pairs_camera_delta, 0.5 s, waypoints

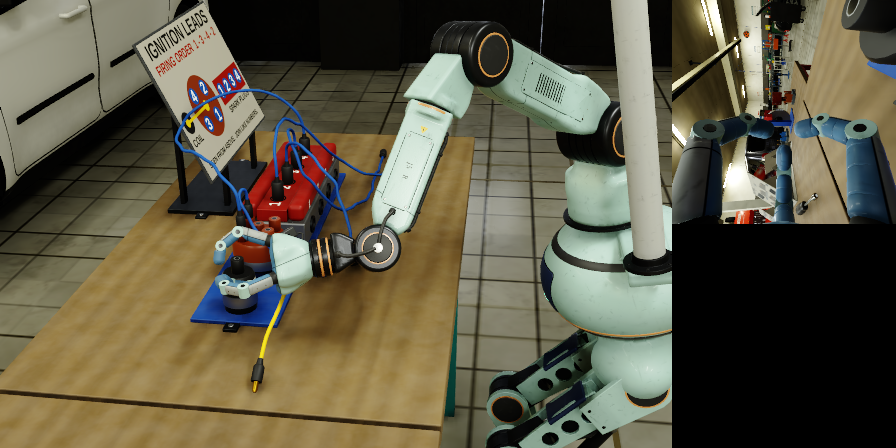R -185 77 1382, -99 15 0, 15 99 -2, 26, tips 0 -21 132, 18 11 133, -18 11 132. Base. Camera 770, -3 -91 -42

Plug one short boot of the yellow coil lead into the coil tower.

position x=+56 y=-62 z=+6 rotation rx=+2.8 ry=+20.4 rz=+0.3 grip=+1 index index_x=+0 index_y=+1 index_z=+1 middle middle_x=+0 middle_y=+0 middle_z=+0 | base forward=+0 left=+0 turn_left=+0.0
